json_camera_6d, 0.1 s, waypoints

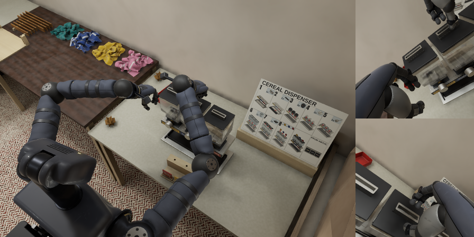R 76 -88 1242, 6 60 80, 58 -68 46, 38, tips 15 18 124, 24 71 125, 6 71 126, -10 39 64, -21 39 59. L -121 -63 1267, 9 60 79, -58 68 -45, 28, tips 15 -25 124, 24 -67 125, 7 -68 125, -10 -40 66, -21 -39 59. Base. Camera 1337, -5 -62 -78
{"right": {"position": [0.076, -0.088, 1.242], "rotation": [-0.813, -0.434, 0.389, 0.579, -0.675, 0.457], "gripper": 0.038, "thumb": [0.015, 0.018, 0.124], "index": [0.024, 0.071, 0.125], "middle": [0.006, 0.071, 0.126], "ring": [-0.010, 0.039, 0.064], "little": [-0.021, 0.039, 0.059]}, "left": {"position": [-0.121, -0.063, 1.267], "rotation": [0.811, 0.421, -0.407, -0.579, 0.680, -0.451], "gripper": 0.028, "thumb": [0.015, -0.025, 0.124], "index": [0.024, -0.067, 0.125], "middle": [0.007, -0.068, 0.125], "ring": [-0.010, -0.040, 0.066], "little": [-0.021, -0.039, 0.059]}, "base": [0.000, 0.000, 0.000]}

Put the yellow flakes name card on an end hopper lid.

{"right": {"position": [0.077, -0.093, 1.223], "rotation": [-0.814, -0.433, 0.388, 0.578, -0.678, 0.454], "gripper": 0.035, "thumb": [0.015, 0.022, 0.124], "index": [0.024, 0.071, 0.125], "middle": [0.006, 0.072, 0.125], "ring": [-0.010, 0.039, 0.064], "little": [-0.021, 0.039, 0.058]}, "left": {"position": [-0.110, -0.035, 1.271], "rotation": [0.809, 0.423, -0.407, -0.581, 0.681, -0.446], "gripper": 0.021, "thumb": [0.015, -0.032, 0.122], "index": [0.023, -0.063, 0.124], "middle": [0.006, -0.065, 0.124], "ring": [-0.010, -0.040, 0.064], "little": [-0.021, -0.039, 0.059]}, "base": [-0.001, 0.000, 0.000]}
